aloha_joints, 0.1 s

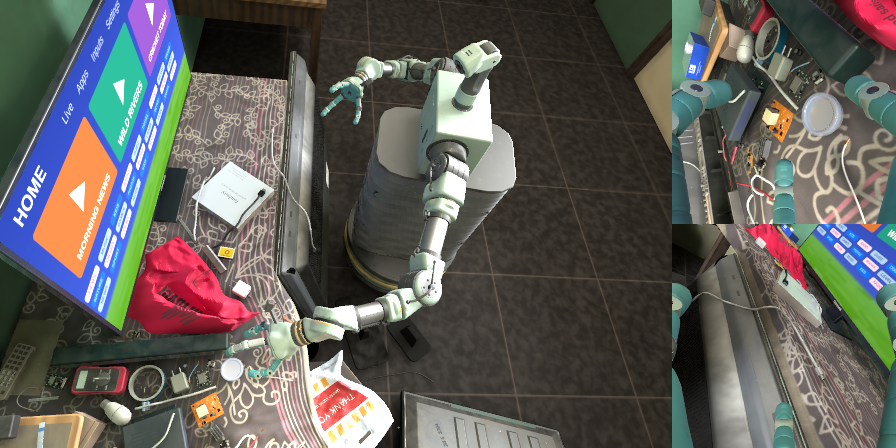R joints 15 50 -18 136 -98 41 -139, 404 -93 100, 38 92 -7, 91 -36 20, 142, tips 0 -82 147, 71 41 147, -71 41 147. L joints 24 79 -3 63 91 -52 66, 517 801 117, 80 32 -50, 9 -90 -43, 93, tips 0 59 147, 45 -26 147, -45 -26 147. Torso joints 163. Camera 373 998 1180, -2 -50 -87, -98 -14 11
[0.421, 1.384, -0.044, 1.096, 1.591, -0.909, 1.160, 0.65, 0.000, 0.059, 0.147, 0.045, -0.026, 0.147, -0.045, -0.026, 0.147, 0.265, 0.873, -0.309, 2.369, -1.719, 0.719, -2.424, 1.00, 0.000, -0.082, 0.147, 0.071, 0.041, 0.147, -0.071, 0.041, 0.147, 0.163]

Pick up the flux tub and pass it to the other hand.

[0.528, 1.318, -0.080, 0.998, 1.577, -0.919, 1.058, 0.59, 0.000, 0.051, 0.147, 0.042, -0.024, 0.147, -0.042, -0.024, 0.147, 0.262, 0.874, -0.308, 2.369, -1.716, 0.718, -2.426, 1.00, 0.000, -0.082, 0.147, 0.071, 0.041, 0.147, -0.071, 0.041, 0.147, 0.163]
